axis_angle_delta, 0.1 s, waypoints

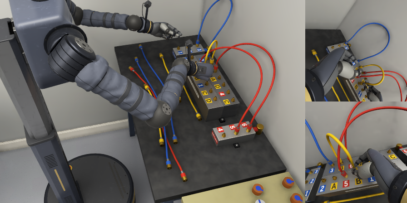R 669 -36 998, 41 61 -67, 82 -57 -2, 1, tips 15 35 124, 16 57 126, 7 45 63, -10 42 56, -22 42 51. L 614 139 1098, 62 -75 -23, -66 -66 36, 10, tips 15 -29 124, 15 -65 125, 7 -43 74, -10 -40 66, -21 -39 59. Base. Camera 8 -914 1888, 28 63 -72, 91 -41 0

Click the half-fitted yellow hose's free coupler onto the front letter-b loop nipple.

right position: -0.1 0.0 -0.9; rotation: -0.33 0.90 -0.28 0.1; gripper: 0.0; thumb: 0.1 1.2 -0.4; index: 0.2 -1.3 -0.5; middle: 0.0 0.0 0.0; ring: 0.0 0.0 0.0; little: 0.0 0.0 0.0
left position: 0.0 0.0 0.0; thumb: 0.0 0.0 0.0; index: -0.1 0.0 0.0; middle: 0.0 0.0 0.0; ring: 0.0 0.0 0.0; little: 0.1 0.0 0.0
base: 0.0 0.0 0.0
